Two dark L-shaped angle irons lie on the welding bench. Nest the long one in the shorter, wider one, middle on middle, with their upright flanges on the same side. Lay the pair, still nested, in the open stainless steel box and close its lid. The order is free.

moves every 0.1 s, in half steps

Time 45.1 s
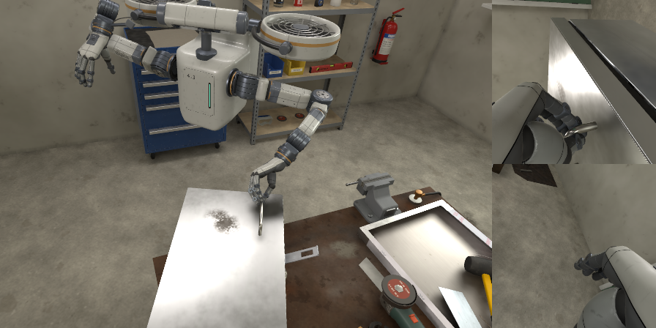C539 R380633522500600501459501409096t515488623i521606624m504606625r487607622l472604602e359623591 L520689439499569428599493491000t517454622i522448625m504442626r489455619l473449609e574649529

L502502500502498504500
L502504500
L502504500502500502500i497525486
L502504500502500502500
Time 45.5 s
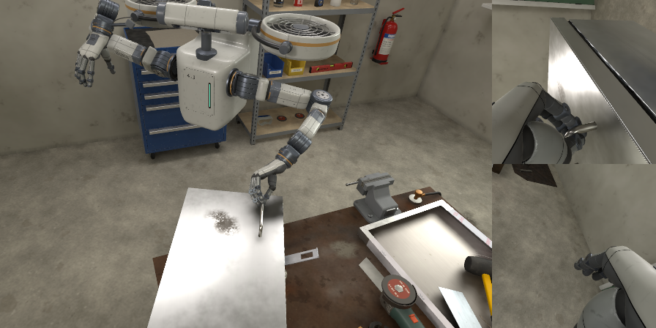C539 R380633522500600501459500409096t515488623i521606624m504606625r487607622l472604602e359623591 L520691439497569428599495491000t516454622i522448625m504442626r488455619l473449609e574649529

L502504500504498502500r499494504
L502506500i497525486
L502506500504500500500
Lm501516491r499493504
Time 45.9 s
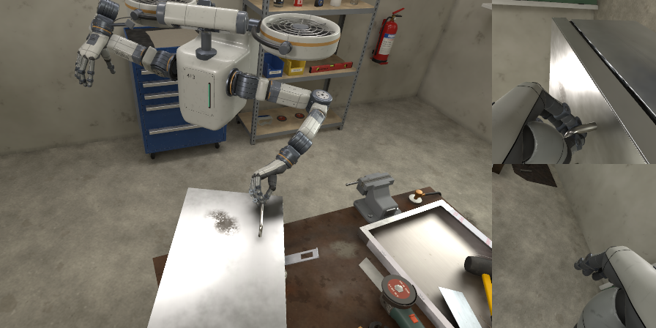C539 R380633522500600500459500409096t515488623i521606624m504606625r487607622l472604602e359623591 L520691439496569428600496491000t516454622i521448625m504442626r488455619l473449609e574649529

hold
L502510498t504473485i498520490m501512494r499495503
Lt501490496i499507497m502505498r500498501
L502508500t500501500i500499500m501499500r500499500l500499500
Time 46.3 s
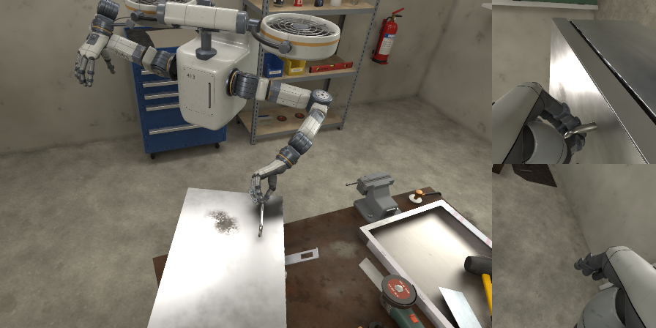C539 R380633522500600500459500409096t515488623i521606624m504606625r487607622l472604602e359623591 L520691439496569427600496491000t515455622i521447625m503442626r488456619l473449609e574649529

L504508502t500503500i501497500m501497500r500496500l500496500
L504508504t501504500i500495500m500495500r500495500l499494500
L502508506t500518501i501480500m501488499r497471504l500482500
L500508508t500527502i500473499m501481498r498464503l499475501
